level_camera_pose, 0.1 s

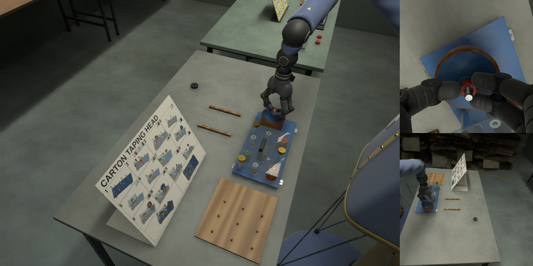R 323 812 896, 0 100 -3, 60 -3 -80, 11, tips 0 -18 158, 15 15 160, -15 15 160. Base. Camera 903, 0 73 69, 100 0 0
R581703474500600497560497420011t500500500i500500500m500500500 B500500500

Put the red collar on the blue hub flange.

R581702474500600497561497421009
